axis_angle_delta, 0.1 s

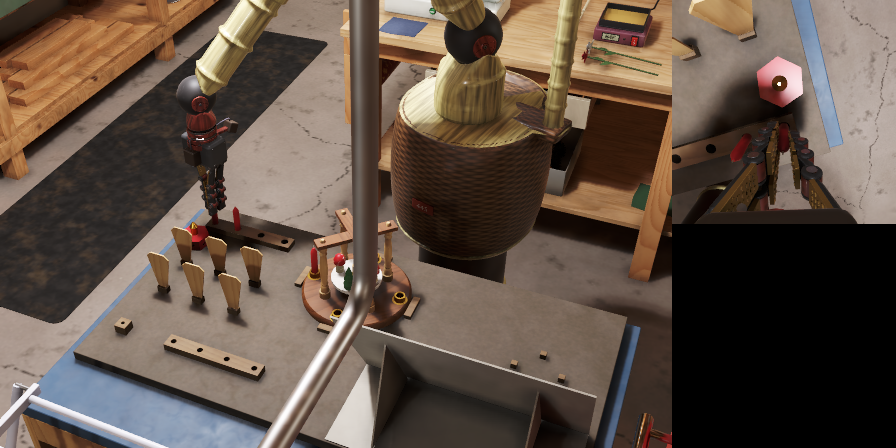R 560 -331 94, 0 0 -100, 2 -100 0, 11. Base. Camera 1538 907 1245, -59 -52 -62, -65 76 -3

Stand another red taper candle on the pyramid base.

position: 0.7 0.6 3.0; rotation: 0.52 0.85 -0.05 0.1; gripper: 0.0
base: 0.0 0.0 0.0
